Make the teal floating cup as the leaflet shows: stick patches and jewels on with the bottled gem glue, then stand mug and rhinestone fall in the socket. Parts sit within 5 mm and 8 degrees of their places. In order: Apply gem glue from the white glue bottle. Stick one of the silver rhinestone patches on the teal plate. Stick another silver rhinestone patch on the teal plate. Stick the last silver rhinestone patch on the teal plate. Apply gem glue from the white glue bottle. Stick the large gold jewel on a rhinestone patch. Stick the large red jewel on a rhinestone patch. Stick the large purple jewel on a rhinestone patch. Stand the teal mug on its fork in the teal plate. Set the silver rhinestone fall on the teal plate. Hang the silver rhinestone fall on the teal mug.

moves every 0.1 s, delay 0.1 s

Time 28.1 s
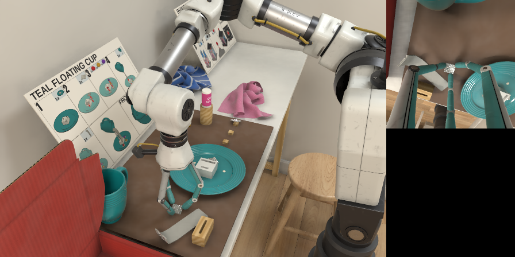C534 R488665408500600500549500587027t500481700i518510700m483510700e521556483

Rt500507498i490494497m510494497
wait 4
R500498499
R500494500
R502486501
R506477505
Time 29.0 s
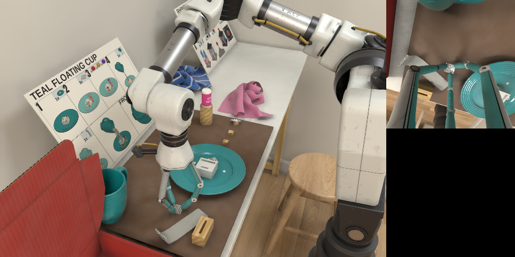C534 R489664408500600500549500587022t500484699i516508699m484508699e521556484

R519472517t500504499i494497498m506497498
R531471532
R543474546e537478548
R551479553e544480553
R555486557e549486556
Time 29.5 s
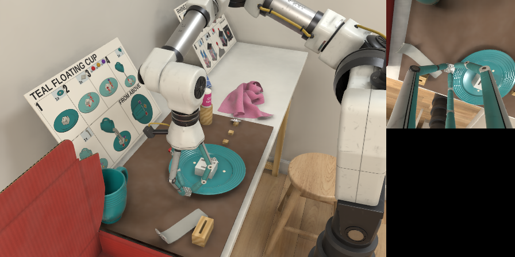C534 R495656415499600500549500587022t500484699i516508699m484509699e529549494

R555493557t500505499i492496498m508496498e551494556
R549503551t500505498i491496497m509495497e546502550
R541512541t500506498e536507538
R527520526
R514524512t500504499i492496498m508496498
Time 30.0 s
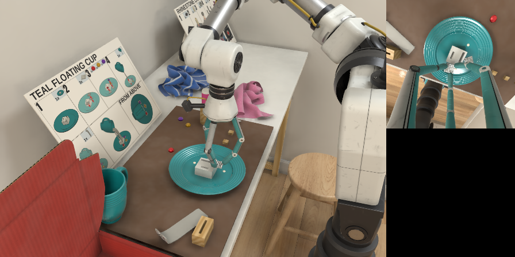C534 R517653439499600499549501587022t500484699i516509699m484509699e548546515

R506519504t500503499i494497498m507497498
R502511500501500499500
hold
hold
hold
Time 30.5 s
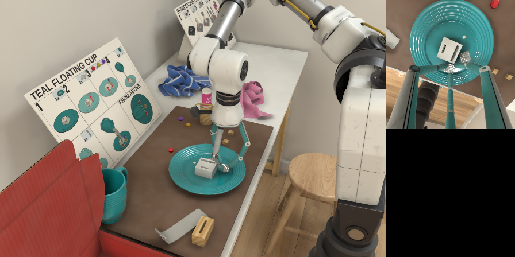C534 R520660442500600500549500587022t500484699i516509699m484509700e549549517

hold
hold
R500504499i495497498m506497498
R500508499
R500509499
hold
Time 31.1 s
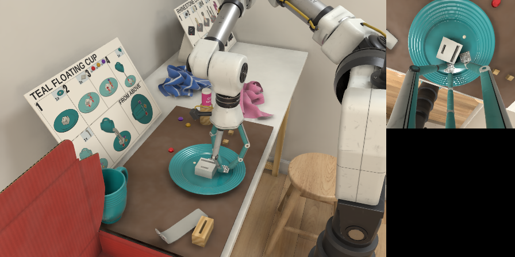C534 R520661442500600500550500587022t500484699i516508699m484508699e548550517

R501499498t500501500i497499499m503499499
R501495498t500497501i501501500m499501500
Rt500494501i503503500m497503500
Rt500494500i504503500m496503500
R500498499
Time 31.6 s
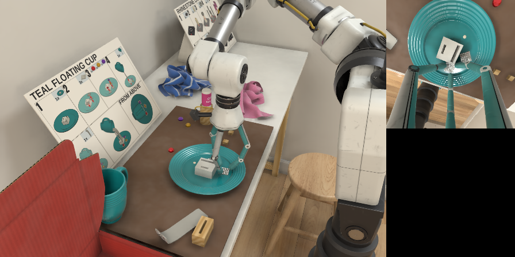C534 R520661442500600500549500587028t500480700i518510699m482510699e548550517

Rt500499500
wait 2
R502488504499500501500
R504477512498499501500t500497500i503501500m497501500
R509471532496499502500e556498539
R513473552494498503500t500497500i502501500m498501500e581510553
